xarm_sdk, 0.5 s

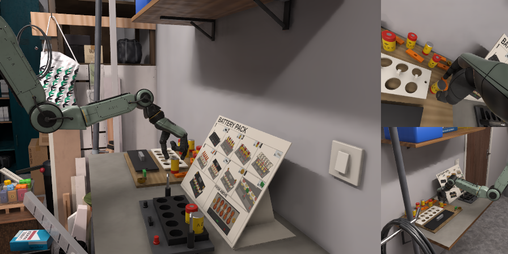R 577 -365 85, 0 0 -100, 51 -86 0, 26, tips 19 25 148, 19 88 150, 8 52 89, -14 49 79. Base. Camera -422 -1006 453, 85 49 -20, 50 -87 2
arm.set_servo_cartesian([577.3, -365.3, 85.2, -180.0, 0.0, 31.0])
arm.set_gripper_position(191)
arm.move_thumb(19.4, 24.9, 148.4)
arm.move_index(19.4, 87.7, 150.4)
arm.move_middle(7.9, 52.1, 88.9)
arm.move_ring(-13.6, 48.5, 79.4)
base.move(0.0, 0.0, 0.0)

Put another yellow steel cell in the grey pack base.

arm.set_servo_cartesian([577.6, -365.3, 69.8, -180.1, 0.0, 31.0])
arm.set_gripper_position(189)
arm.move_thumb(19.4, 25.0, 148.4)
arm.move_index(19.2, 87.3, 150.3)
arm.move_middle(7.8, 52.0, 89.2)
arm.move_ring(-13.6, 48.5, 79.5)
